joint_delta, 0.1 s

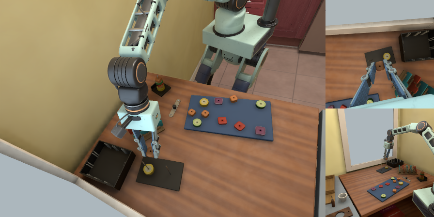R joints 10 55 41 59 -32 61 -4, 724 144 161, 23 14 -96, 50 -87 -1, 28. Torso joints 306. Base. Camera 794 404 689, -32 -51 -80, -67 72 -19

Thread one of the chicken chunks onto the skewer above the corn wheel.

R484541494408499534464497 B500500500
